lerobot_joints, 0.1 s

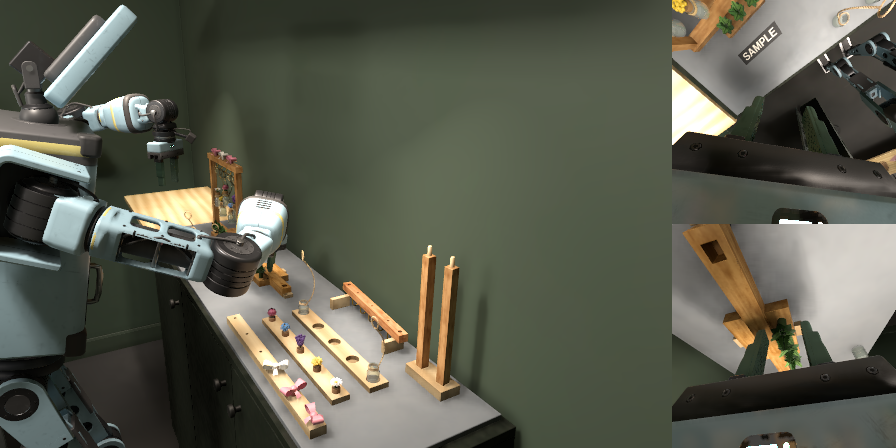R joints 77 22 -71 87 77 -79 -30, 491 -25 57, 0 36 -93, -100 1 0, 42. L joints 135 75 -109 122 -75 96 -3, 348 362 235, -1 -1 -100, -76 -65 2, 51. Torso joints 502. Base. Camera 45 -1235 602, 46 83 -31, 87 -49 1
{"right_j1.pos": 77.3, "right_j2.pos": 22.1, "right_j3.pos": -71.3, "right_j4.pos": 87.3, "right_j5.pos": 77.4, "right_j6.pos": -79.2, "right_j7.pos": -29.5, "right_grip.pos": 38, "left_j1.pos": 135.0, "left_j2.pos": 74.6, "left_j3.pos": -109.5, "left_j4.pos": 121.8, "left_j5.pos": -74.7, "left_j6.pos": 96.5, "left_j7.pos": -3.1, "left_grip.pos": 46, "t1.pos": 502.1, "forward.pos": 0.0, "left.pos": 0.0, "turn_left.pos": 0.0}

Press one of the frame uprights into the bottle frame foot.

{"right_j1.pos": 78.9, "right_j2.pos": 23.6, "right_j3.pos": -69.8, "right_j4.pos": 89.1, "right_j5.pos": 79.2, "right_j6.pos": -81.5, "right_j7.pos": -29.1, "right_grip.pos": 38, "left_j1.pos": 134.9, "left_j2.pos": 74.6, "left_j3.pos": -109.5, "left_j4.pos": 121.7, "left_j5.pos": -74.8, "left_j6.pos": 96.4, "left_j7.pos": -3.1, "left_grip.pos": 46, "t1.pos": 502.3, "forward.pos": 0.0, "left.pos": 0.0, "turn_left.pos": 0.0}
